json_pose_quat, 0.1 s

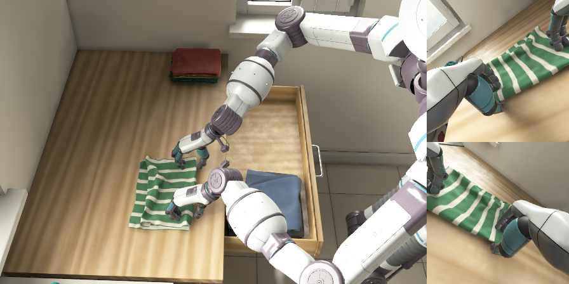R 743 -180 136, 4 0 -100, 100 -5 4, 43, tips 21 27 153, 30 89 154, 6 91 154. L 750 39 136, 4 -1 -100, -100 4 -4, 44, tips 21 -26 153, 30 -90 154, 6 -91 154. Base. Camera 682 1061 1618, -1 -67 -74, -100 1 1
{"right": {"position": [0.743, -0.180, 0.136], "rotation": [0.014, 0.724, 0.689, 0.014], "gripper": 0.043, "thumb": [0.021, 0.027, 0.153], "index": [0.030, 0.089, 0.154], "middle": [0.006, 0.091, 0.154]}, "left": {"position": [0.750, 0.039, 0.136], "rotation": [0.010, -0.691, 0.723, -0.015], "gripper": 0.044, "thumb": [0.021, -0.026, 0.153], "index": [0.030, -0.090, 0.154], "middle": [0.006, -0.091, 0.154]}, "base": [0.000, 0.000, 0.000]}

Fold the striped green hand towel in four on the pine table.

{"right": {"position": [0.746, -0.181, 0.133], "rotation": [0.016, 0.724, 0.689, 0.016], "gripper": 0.011, "thumb": [0.023, 0.050, 0.148], "index": [0.030, 0.076, 0.152], "middle": [0.006, 0.084, 0.153]}, "left": {"position": [0.753, 0.039, 0.134], "rotation": [0.012, -0.691, 0.722, -0.017], "gripper": 0.010, "thumb": [0.023, -0.050, 0.148], "index": [0.030, -0.076, 0.151], "middle": [0.006, -0.083, 0.152]}}
